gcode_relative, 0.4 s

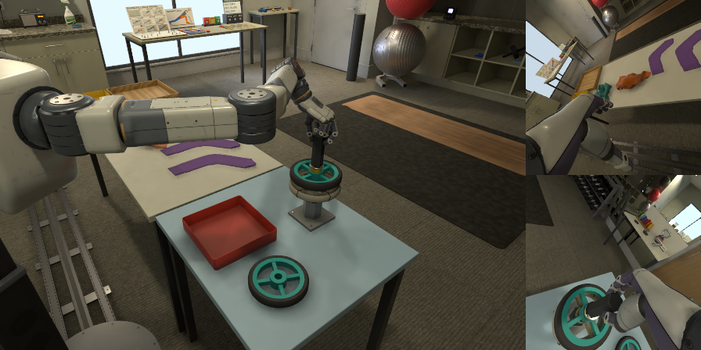R 593 -575 307, 0 0 -100, 11 -99 0, 27, tips 16 25 124, 24 67 125, 6 68 125, -10 40 61, -21 40 55. L 404 477 397, 0 0 -100, -100 0 0, 96, tips 15 12 123, 21 -106 124, 4 -106 125, -13 -107 122, -28 -104 102. Base. Camera -328 -791 765, 77 34 -54, 40 -92 0

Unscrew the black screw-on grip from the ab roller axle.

T1 G91 G1 X-0.2 Y0.9 Z-0.4 A-0.2 B-0.1 C45.3 S12.7
T1 M100 (thumb) -2.0 -8.6 3.0
T1 M100 (index) 1.1 3.7 2.1
T1 M100 (middle) 0.2 4.0 0.9
T1 M100 (ring) 0.1 -0.2 -2.6
T1 M100 (little) -0.4 1.2 -2.7
